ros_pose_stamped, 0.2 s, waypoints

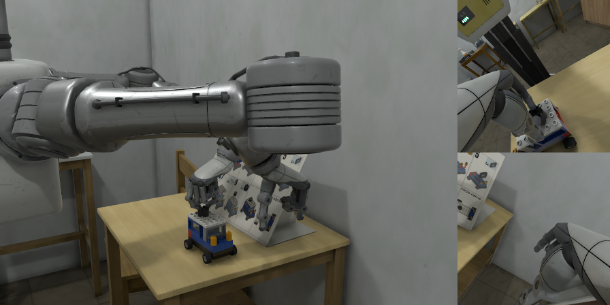R 522 -287 195, 2 9 -100, 99 -14 0, 56, tips 11 2 134, 16 100 136, 7 47 80, -11 43 71. L 525 26 118, -2 3 -100, 100 1 -2, 6, tips 17 -35 122, 18 -65 123, 7 -48 69, -11 -46 61. Base. Camera -83 -928 566, 57 78 -25, 81 -59 0
right_pose: {position: {x: 0.5219, y: -0.2870, z: 0.1952}, orientation: {x: -0.754, y: -0.656, z: -0.035, w: 0.028}}
right_gripper: {position: 0.0555}
right_thumb: {thumb_x: 0.0106, thumb_y: 0.0018, thumb_z: 0.1341}
right_index: {index_x: 0.0165, index_y: 0.0998, index_z: 0.1357}
right_middle: {middle_x: 0.0067, middle_y: 0.0472, middle_z: 0.0800}
right_ring: {ring_x: -0.0109, ring_y: 0.0434, ring_z: 0.0710}
left_pose: {position: {x: 0.5250, y: 0.0258, z: 0.1181}, orientation: {x: -0.705, y: -0.709, z: -0.003, w: 0.020}}
left_gripper: {position: 0.0057}
left_thumb: {thumb_x: 0.0171, thumb_y: -0.0347, thumb_z: 0.1221}
left_index: {index_x: 0.0185, index_y: -0.0651, index_z: 0.1233}
left_middle: {middle_x: 0.0071, middle_y: -0.0480, middle_z: 0.0691}
left_ring: {ring_x: -0.0109, ring_y: -0.0461, ring_z: 0.0614}
base: {forward: 0.0000, left: 0.0000, turn_left: 0.000}

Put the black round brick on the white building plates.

right_pose: {position: {x: 0.5219, y: -0.2870, z: 0.1950}, orientation: {x: -0.754, y: -0.656, z: -0.035, w: 0.028}}
right_gripper: {position: 0.0553}
right_thumb: {thumb_x: 0.0106, thumb_y: 0.0019, thumb_z: 0.1342}
right_middle: {middle_x: 0.0067, middle_y: 0.0472, middle_z: 0.0801}
right_ring: {ring_x: -0.0109, ring_y: 0.0435, ring_z: 0.0707}
left_pose: {position: {x: 0.5251, y: 0.0250, z: 0.1184}, orientation: {x: -0.705, y: -0.709, z: -0.002, w: 0.020}}
left_gripper: {position: 0.0065}
left_thumb: {thumb_x: 0.0171, thumb_y: -0.0337, thumb_z: 0.1221}
left_index: {index_x: 0.0185, index_y: -0.0661, index_z: 0.1233}
left_middle: {middle_x: 0.0071, middle_y: -0.0483, middle_z: 0.0672}
left_ring: {ring_x: -0.0109, ring_y: -0.0471, ring_z: 0.0604}
base: {forward: 0.0000, left: -0.0001, turn_left: 0.000}
